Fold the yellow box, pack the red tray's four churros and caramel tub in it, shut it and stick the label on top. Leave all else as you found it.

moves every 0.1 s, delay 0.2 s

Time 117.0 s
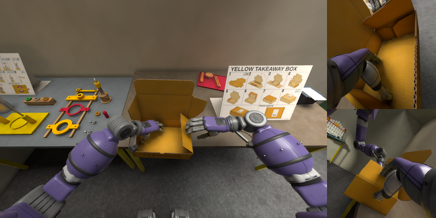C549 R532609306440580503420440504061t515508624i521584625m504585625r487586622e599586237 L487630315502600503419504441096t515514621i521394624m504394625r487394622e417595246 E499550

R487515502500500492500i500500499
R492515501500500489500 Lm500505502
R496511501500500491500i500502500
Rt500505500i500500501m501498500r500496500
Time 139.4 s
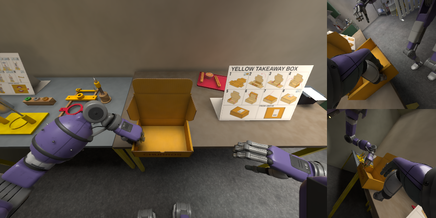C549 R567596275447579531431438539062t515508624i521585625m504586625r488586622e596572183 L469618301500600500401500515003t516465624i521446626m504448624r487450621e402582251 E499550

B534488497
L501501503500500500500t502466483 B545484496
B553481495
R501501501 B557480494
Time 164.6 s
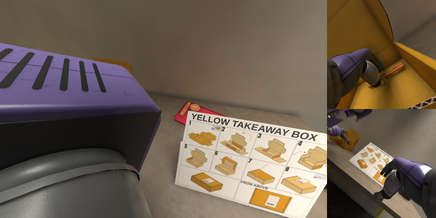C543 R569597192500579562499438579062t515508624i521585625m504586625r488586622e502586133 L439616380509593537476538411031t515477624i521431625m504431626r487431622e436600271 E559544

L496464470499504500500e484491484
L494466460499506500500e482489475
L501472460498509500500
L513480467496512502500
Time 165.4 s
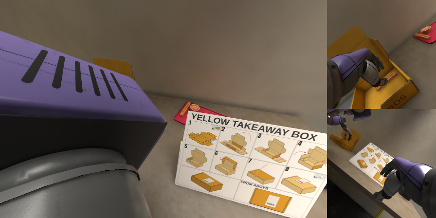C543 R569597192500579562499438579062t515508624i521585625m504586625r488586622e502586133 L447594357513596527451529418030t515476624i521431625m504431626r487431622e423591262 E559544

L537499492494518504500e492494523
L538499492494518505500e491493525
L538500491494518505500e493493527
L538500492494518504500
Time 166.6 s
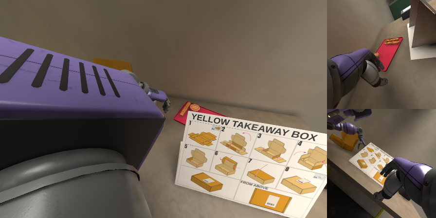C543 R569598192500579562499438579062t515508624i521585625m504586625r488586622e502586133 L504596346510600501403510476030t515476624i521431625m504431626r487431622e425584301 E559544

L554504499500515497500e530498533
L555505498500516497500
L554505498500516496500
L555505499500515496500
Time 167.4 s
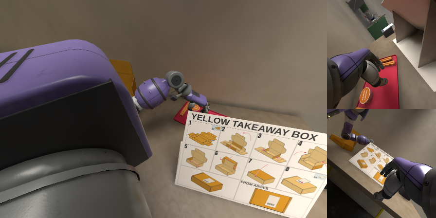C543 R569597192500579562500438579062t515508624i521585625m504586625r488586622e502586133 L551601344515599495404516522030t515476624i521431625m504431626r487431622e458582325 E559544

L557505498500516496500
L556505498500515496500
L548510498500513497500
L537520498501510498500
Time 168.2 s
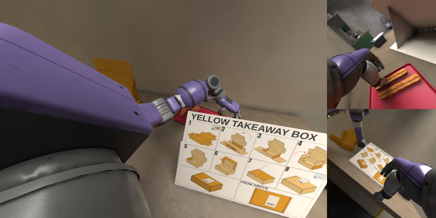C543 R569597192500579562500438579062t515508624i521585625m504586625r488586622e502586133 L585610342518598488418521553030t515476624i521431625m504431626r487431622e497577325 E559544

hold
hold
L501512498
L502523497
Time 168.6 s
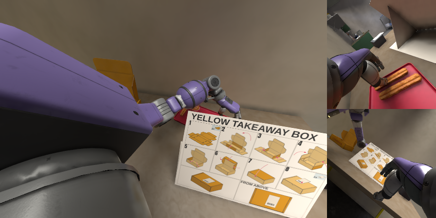C543 R569597192500579562499438579062t515508624i521585625m504586625r488586622e502586133 L585610342518598488418521553030t515476624i521431625m504431626r487431622e497576325 E559544

L501523498
L500516499
L501513500
L501512500
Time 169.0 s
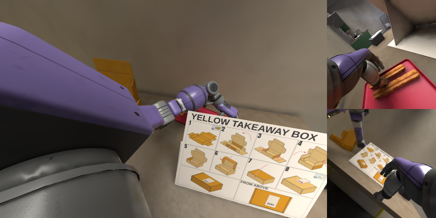C543 R569597192500579562499438579062t515508624i521585625m504586625r488586622e502586133 L586618341518598488418521553030t515476624i521431625m504431626r487431622e498579323 E559544

L500507500
L500503500
hold
hold
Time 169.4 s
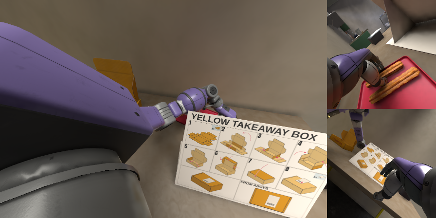C543 R569597192500579562499438579062t515508624i521585625m504586625r488586622e502586133 L586621341518598488418521553029t515475624i521431625m504431626r487431622e498579322 E559544

hold
Lt500499500i500502500m500504499r500503500
Lt500493500i500507500m500506499r500506500
Lt500491500i500509500
L499502500t500496500i500505500m500505500r500506500
Lt500497500i500507499m500504500r500504500
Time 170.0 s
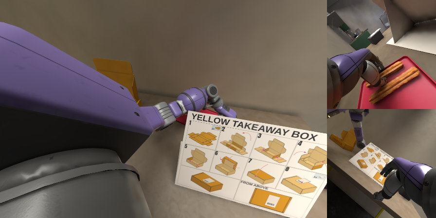C543 R569597192500579562499438579062t515508624i521585625m504586625r488586622e502586133 L586621341518598488418521553023t515472624i521433626m504435625r487435622e499579322 E559544

Li500504499m500501500r500505500
Lt500493498i499507498m500501499r500504500
Lt501488497i499507498m501503499r500504500
hold
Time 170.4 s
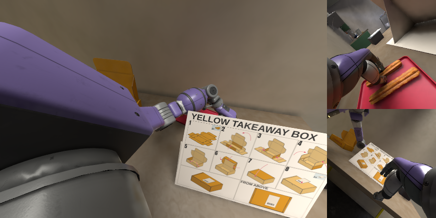C543 R569597192500579562499438579062t515508624i521585625m504586625r488586622e502586133 L586621341518598488418522553016t515469624i521437625m504438625r487440622e498579322 E559544

Lt501490497
Lt501490497i500506498
hold
hold
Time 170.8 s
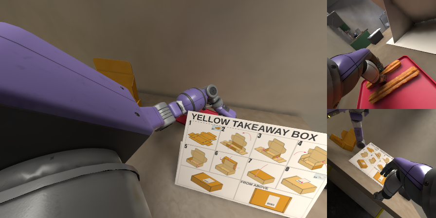C543 R569597192500579562499438579062t515508624i521585625m504586625r488586622e502586133 L586622341518598489418521553012t516466624i521439625m504439625r487442622e498579322 E559544

hold
L500499500
L500488500
L500477500
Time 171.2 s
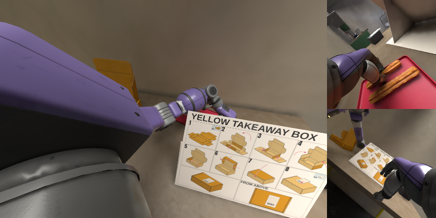C543 R569597192500579562499438579062t515508624i521585625m504586625r488586622e502586133 L586622341518598489418521553012t516466624i521439625m504439625r487442622e498579322 E559544

L500472500i500506499
L500473500
L500483500m500503499r500502499
Li500507498
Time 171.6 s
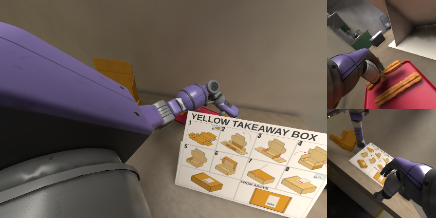C543 R569597192500579562499438579062t515508624i521585625m504586625r488586622e502586133 L586613341518598489418521553012t516466624i521439625m505439625r487442622e497578324 E559544

hold
Lt500490497
hold
hold
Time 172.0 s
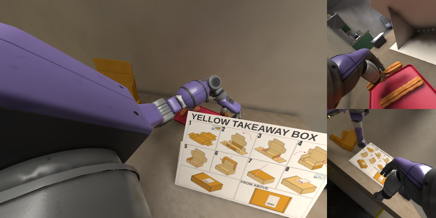C543 R569597192500579562499438579062t515508624i521585625m504586625r488586622e502586133 L586609341518598489418521553011t516466624i521440625m504439625r487443622e497577325 E559544

hold
L487489501500496501500
L473479501500492503500
L459483502500489504500
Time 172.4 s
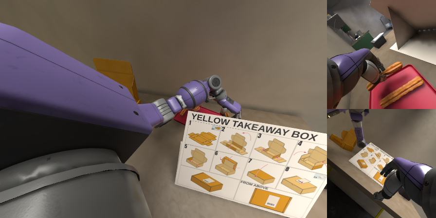C543 R569597192500579562500438579062t515508624i521585625m504586625r488586622e502586133 L586609341518598488417521552011t516466624i521440625m504439625r487443622e495577325 E559544

L451491502500487505500
L447495502500485505500
L448495502500485505500
L447495502499485506500
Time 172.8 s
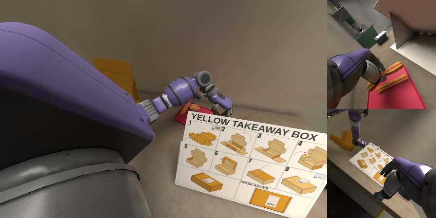C543 R569597192500579562499438579062t515508624i521585625m504586625r488586622e502586133 L567602342514599492408515536011t516466624i521440625m504439625r487443622e473581328 E559544

L448495502499486506500
L447495502500485506500e451494491
L446495503500485506500e453495486
L448495503499486505500e458496483
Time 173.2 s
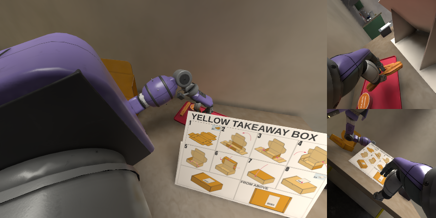C543 R569597192500579562499438579062t515508624i521585625m504586625r488586622e502586133 L544600343507600495401508515011t515466624i521440625m504439625r487443622e450579326 E559544

L448495503500485505500e462498480
L447495503500485506500e466501476
L447495503500485506500
L448496503499485506500
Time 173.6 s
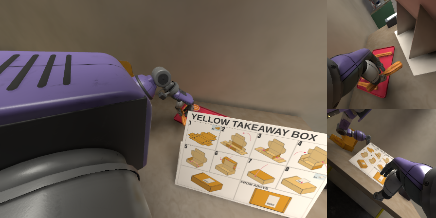C543 R569597192500579562500438579062t515508624i521585625m504586625r488586622e502586133 L521597345501600496400501492011t515466624i521440625m504439625r487443622e433578317 E559544

L446496503499485506500
L445496504500485506500
L446496504500484506500
L447497505501483504500
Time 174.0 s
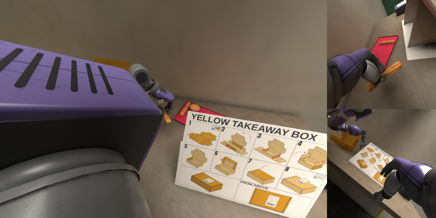C543 R569598192500579562499438579062t515508624i521585625m504586625r488586622e502586133 L498595346495600495405493470011t515466624i521440625m504439625r487443622e422579304 E559544

L449498506502483501500
L453499507504482498500
L456500508505482497500
L459501509506483496500e501512467
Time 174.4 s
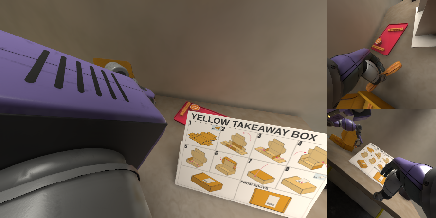C543 R569598192500579562499438579062t515508624i521585625m504586625r488586622e502586133 L476593349493600496415492447011t515466624i521440625m504439625r487443622e416581290 E559544

L463501509506484495500e505512471
L464500508506484495500
L463500508506483495500
L463501508506483495500
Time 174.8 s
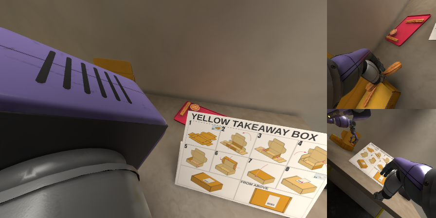C543 R569597192500579562499438579062t515508624i521585625m504586625r488586622e502586133 L459593353500600504431503427011t515465624i521440625m504439625r487443622e417586276 E559544

L464502509507483495500
L466505511507484495500
L470511513505484495500
L481524518503486497500
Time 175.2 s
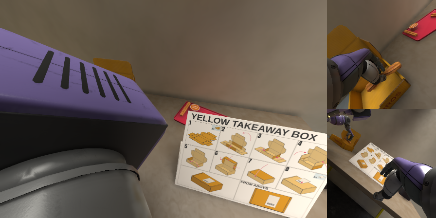C543 R569597192500579562499438579062t515508624i521585625m504586625r488586622e502586133 L443594357506599515453516413011t515465624i521440625m504439625r487443622e420589268 E559544

L492536522502490499500e521516502
L499540521501493501500e522515504
L501540517500494501500e519513503
L502534510e514509500
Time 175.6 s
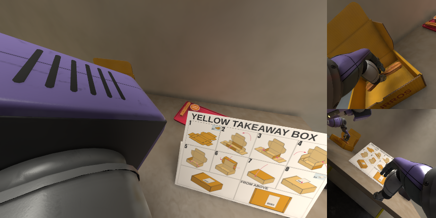C543 R569597192500579562500438579062t515508624i521585625m504586625r488586622e502586133 L436606366507598520470521407011t515465624i521440625m504439625r487443622e428595268 E559544

L502529506
L502518508
L503510512
L503504510
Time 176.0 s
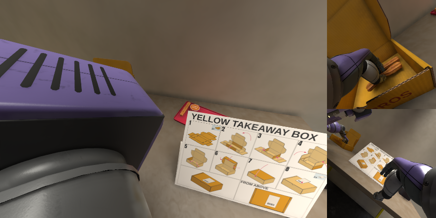C543 R569597192500579562499438579062t515508624i521585625m504586625r488586622e502586133 L436620370506598520474521406010t515465624i521440625m504439625r487443622e433598268 E559544

hold
hold
hold
hold
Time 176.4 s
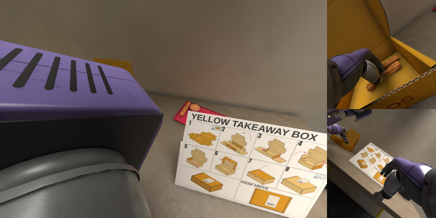C543 R569597192500579562499438579062t515508624i521585625m504586625r488586622e502586133 L437621373506598520474521406010t515465624i521441625m504439625r487443622e433598270 E559544

hold
Lt501492497i499505498
Lt501497499i499501499m500499500r500497500
Lt500506500i500494500m500494500r500490500
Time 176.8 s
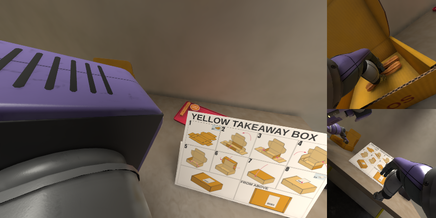C543 R569597192500579562499438579062t515508624i521585625m504586625r488586622e502586133 L437621373506598520474521406010t515465624i521441625m504439625r487443622e433598270 E559544

Lt500511501i500490500m500491500r501488500
Lt500512501i500490500m500492500r501490500
Lm500494501r500494500
Lt500503500i500498500
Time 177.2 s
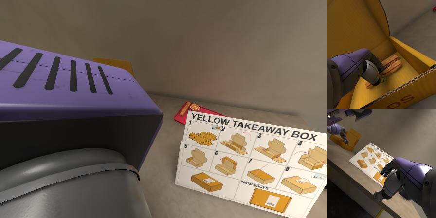C543 R569597192500579562499438579062t515508624i521585625m504586625r488586622e502586133 L437621373506598520473521406024t515472624i521433625m504433625r487433622e433598270 E559544

Lm500499500r500499500
hold
hold
hold
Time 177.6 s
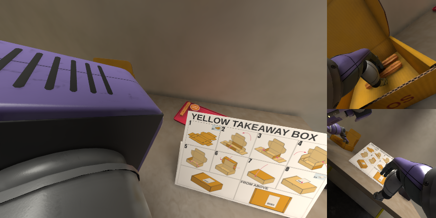C543 R569597192500579562499438579062t515508624i521585625m504586625r488586622e502586133 L437621373506598520473521406032t515477624i521429625m504429625r487429622e433598270 E559544

hold
L500496500
L500481500
L500465498
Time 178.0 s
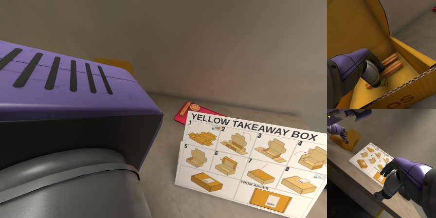C543 R569597192500579562499438579062t515508624i521585625m504586625r488586622e502586133 L437621373506598520474521406033t515477624i521429625m504429625r488429622e433598270 E559544

L499458489500502500500m500501500
L498458478500505500500e485490494
L500461469501508499500
L505466466501511499500
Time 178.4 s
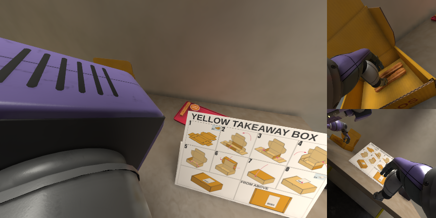C543 R569597192500579562499438579062t515508624i521585625m504586625r488586622e502586133 L437604368506598520470521407032t515477624i521429625m504430625r488429622e427594271 E559544

L515478471502515497500
L525490477504517496500
L531498481505518495500e508505488
L533500483504518495500e510507492
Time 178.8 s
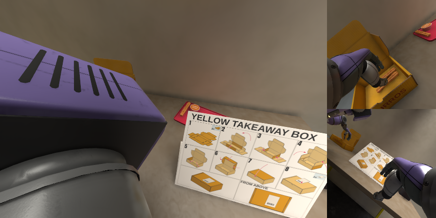C543 R569598192500579562499438579062t515508624i521585625m504586625r488586622e502586133 L443594356514596522453526416032t515477624i521429625m504430625r488429622e424592263 E559544

L532501484504518495500
L533501484505518495500
L533501485505518495500
L533501485504518495500
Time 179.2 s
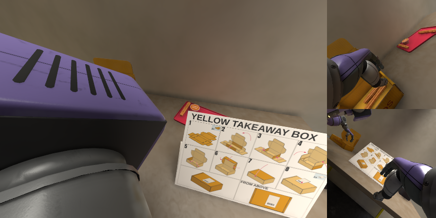C543 R569597192500579562499438579062t515508624i521585625m504586625r488586622e502586133 L458594348527593524435536433032t515477624i521429625m504430625r488429622e428594259 E559544

L535501486504518496500
L537501488504518497500
L542502491503518499500e509507514
L547503495502518501500
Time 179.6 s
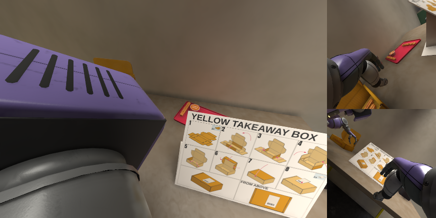C543 R569597192500579562499438579062t515508624i521585625m504586625r488586622e502586133 L474594342538590521422543456032t515477624i521429625m504430625r488429622e430596260 E559544

L552504499501518504500
L554505502501517506500
L555505503501516507500e512502546
L554505504500516507500e516501548
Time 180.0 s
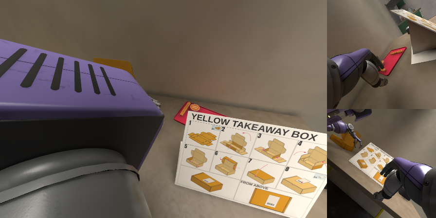C543 R569597192500579562499438579062t515508624i521585625m504586625r488586622e502586133 L496596340538592513411540479032t515477624i521429625m504430625r488429622e433598273 E559544

L555504504500516507500e519498551
L556504504500516507500e523495552
L554505504501516507500e528493549
L555505504501516507500e534490547
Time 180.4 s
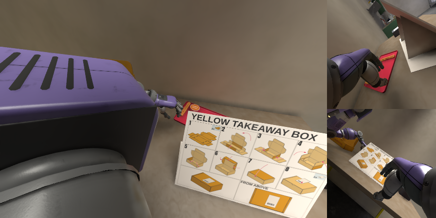C543 R569597192500579562499438579062t515508624i521585625m504586625r488586622e502586133 L519598341529595505404529502032t515477624i521429625m504430625r488429622e442597295 E559544

L555505504500515506500e539488543
L556505504500516506500e545486539
L556505504501516507500e552484534
L556504504501516507500e556482528
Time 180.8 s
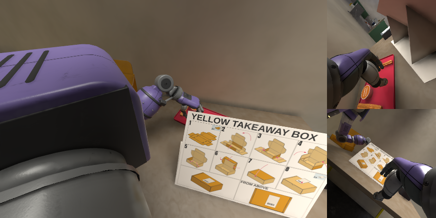C543 R569597192500579562499438579062t515508624i521585625m504586625r488586622e502586133 L543601342519598499405519526032t515477624i521429625m504430625r488429622e459592314 E559544

L555504503500516506500e559480521
L553507503500515506500
L543516502501512505500
L530523501501508503500
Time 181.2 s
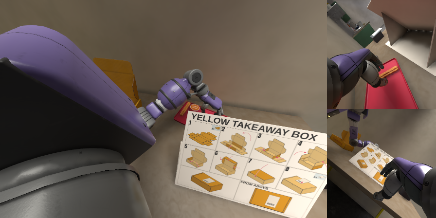C543 R569597192500579562499438579062t515508624i521585625m504586625r488586622e502586133 L566604343508600497413508548032t515477624i521429625m504430625r488429622e485583324 E559544

L516516500
L505505500
L500500500500500499500
hold
